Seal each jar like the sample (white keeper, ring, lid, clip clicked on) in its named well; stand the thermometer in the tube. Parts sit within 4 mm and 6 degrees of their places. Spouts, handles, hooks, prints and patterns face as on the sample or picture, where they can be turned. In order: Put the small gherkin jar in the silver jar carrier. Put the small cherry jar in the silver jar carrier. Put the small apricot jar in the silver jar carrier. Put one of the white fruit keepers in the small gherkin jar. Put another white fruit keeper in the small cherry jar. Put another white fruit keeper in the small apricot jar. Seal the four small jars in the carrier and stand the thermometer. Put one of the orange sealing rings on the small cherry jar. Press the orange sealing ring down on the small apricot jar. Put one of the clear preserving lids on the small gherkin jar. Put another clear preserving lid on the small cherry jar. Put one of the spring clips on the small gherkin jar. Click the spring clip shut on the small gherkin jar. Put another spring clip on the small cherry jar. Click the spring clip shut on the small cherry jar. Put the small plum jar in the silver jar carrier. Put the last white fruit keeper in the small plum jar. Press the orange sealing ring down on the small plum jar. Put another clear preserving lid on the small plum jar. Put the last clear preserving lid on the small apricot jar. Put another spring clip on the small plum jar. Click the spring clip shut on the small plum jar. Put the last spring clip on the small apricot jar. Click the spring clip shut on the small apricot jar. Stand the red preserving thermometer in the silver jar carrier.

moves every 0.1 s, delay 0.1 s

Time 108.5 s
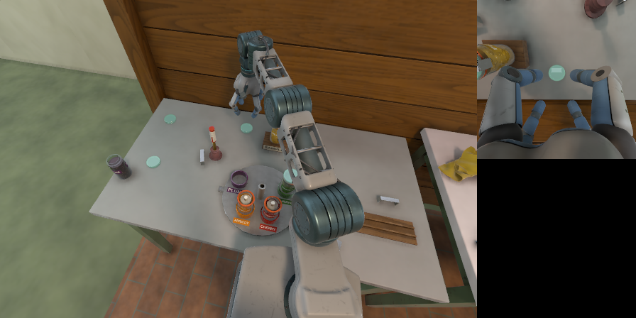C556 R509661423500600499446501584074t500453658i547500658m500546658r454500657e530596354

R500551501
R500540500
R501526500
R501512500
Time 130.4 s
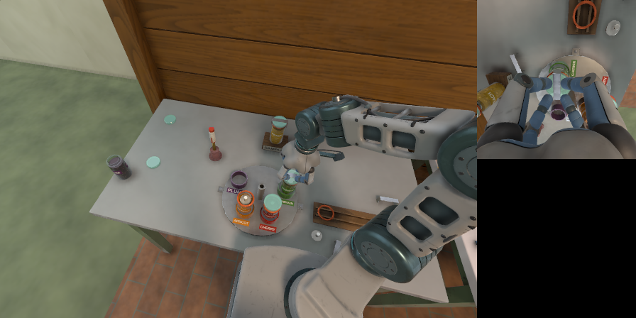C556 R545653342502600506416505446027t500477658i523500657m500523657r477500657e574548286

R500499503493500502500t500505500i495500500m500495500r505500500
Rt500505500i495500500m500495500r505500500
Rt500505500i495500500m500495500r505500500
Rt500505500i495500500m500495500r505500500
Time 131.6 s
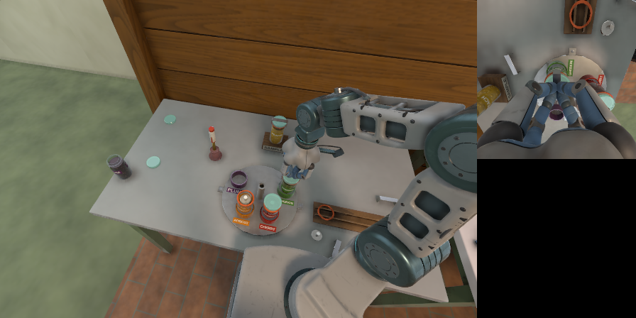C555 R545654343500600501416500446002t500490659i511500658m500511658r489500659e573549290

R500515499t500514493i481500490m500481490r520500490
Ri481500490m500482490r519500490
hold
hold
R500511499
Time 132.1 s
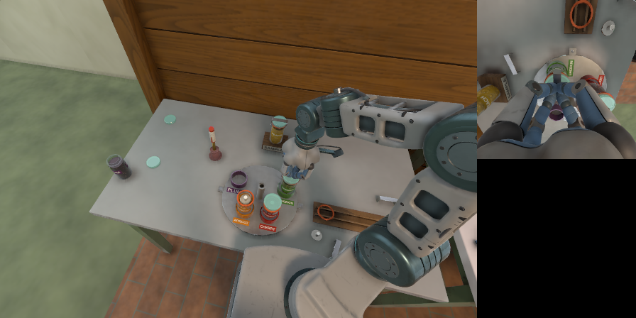C555 R545654344500600501416500446000t500491658i511500658m500509658r489500659e573549290

R499509500
R499506500
R499503500
R499501500
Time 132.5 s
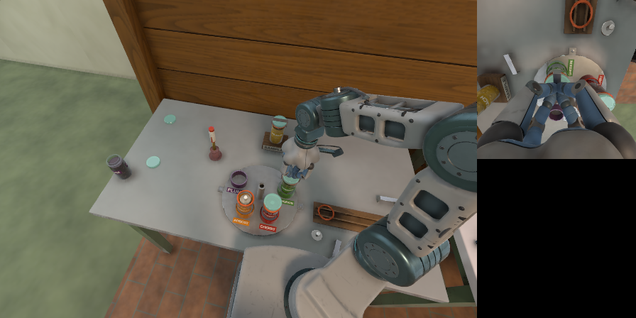C556 R545654343500600500416500445000t500491658i510500658m500510658r490500659e573549290

R499498499
R500495499
R500494500
R500496501
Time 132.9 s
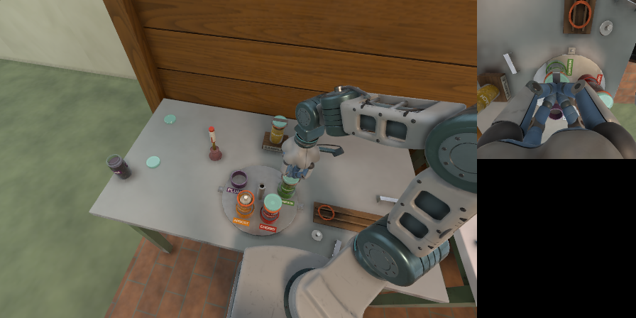C556 R545652343500600500416500445000t500491659i510500659m500510658r490500659e574549289

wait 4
Rt500510495i486500493m500487493r514500493
Rt500505497i493500496m500494496r507500496
hold
Ri493500496m500493496r507500496
hold
Ri493500496
Rr507500496
Rt500505497
Rm500493496
Ri494500497m500493497
hold
Rm500494497r506500497
hold
Rt500504498
hold
hold
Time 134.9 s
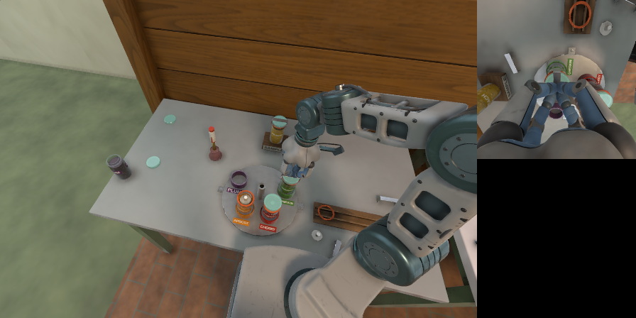C556 R545652343500600500416500445002t500490658i512500658m500510658r488500658e574549289

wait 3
Ri495500497
Rr506500497
hold
Rr505500497
R502497499t500502498i496500497m500496497r504500497
R505490499t500494499i505500499m500504499r495500499
R510486499500503500500t500483500i516500500m500516500r484500500
R516490499500511500500t500482500i520500500m500520500r480500500
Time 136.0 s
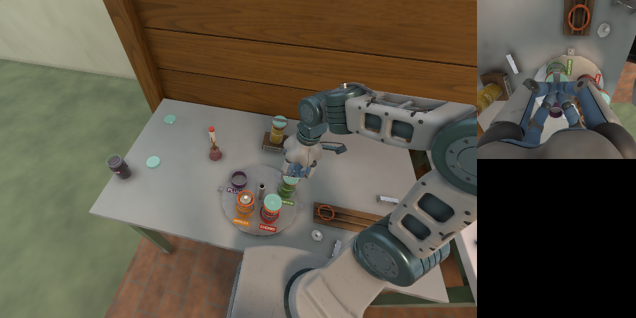C556 R547648343500600500415500447013t500483657i517500657m500515657r483500658e576549286

R520496498500517500500t500484500
R521500497500519500500t500492500i508500500m500508500r492500500
R520502497500519500500t500497500i502500500r498500500
R520503497500520500500
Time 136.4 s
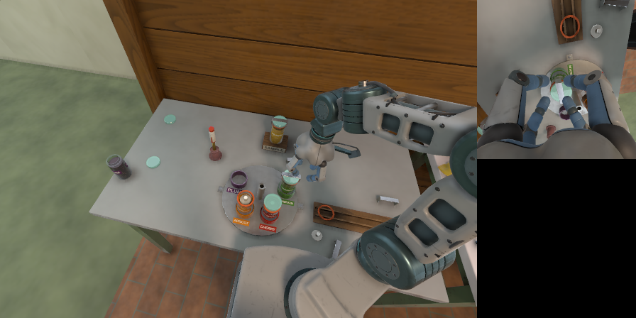C556 R554648342500600500406500467043t500468658i532500658m500530658r468500658e578548283

R520504498500520500500t500501500i499500500
R520504498500519500500r501500500
R520505497500519499500t500501500i499500500
R520505498500519499500t500501500i499500500
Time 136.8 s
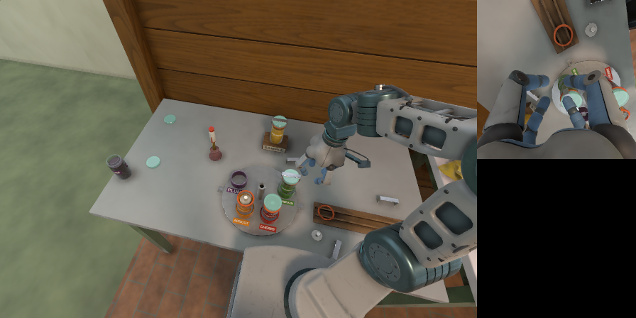C556 R564650341500600500400500499042t500469658i531500658m500530658r469500658e581548280

R520505498500519500500m500499500r501500500
R520505497500519500500t500501500i499500500
R520505497500519500500
R520505498500520500500
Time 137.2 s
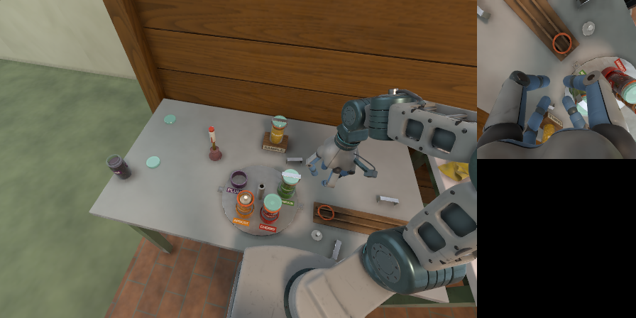C556 R572652340500600500404500527041t500470658i530500657m500530658r470500658e583548279

R521505498500520500500
R520506497500519500500
R520506497500519500500
R520505498500519500500
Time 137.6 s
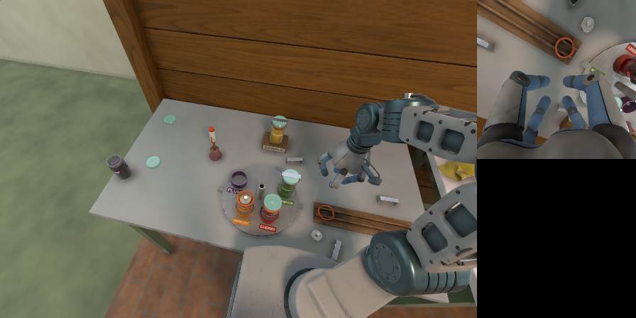C556 R581654339500600500416499554040t500470658i530500657m500529658r470500658e584548279

R520505498500519500500
R520505498500519499500
R520505498500519499500
R519505498500519500500
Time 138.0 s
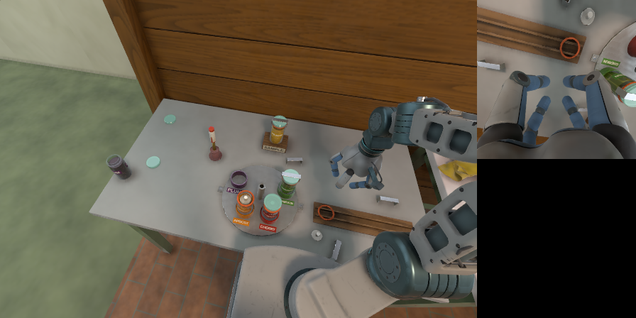C556 R590656338500600500434500575040t500470658i530500657m500529658r470500658e586549280

R520506497500519500500e508502501
R520505497500520500500e509503501
R520505497500520500500
R520505498500519500500
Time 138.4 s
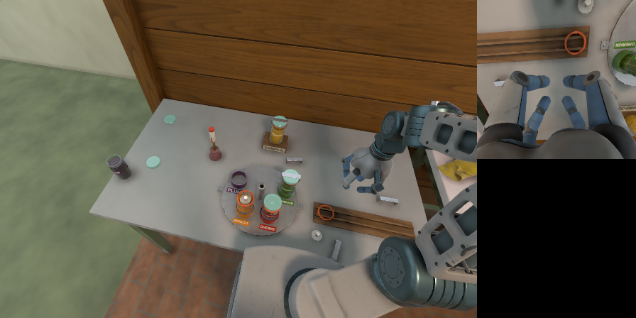C556 R598659337500600500459500591040t500470658i530500657m500529658r470500658e589550280

R520506498500519500500
R520505498500519500500
R520505498500519499500
R520505498500519499500
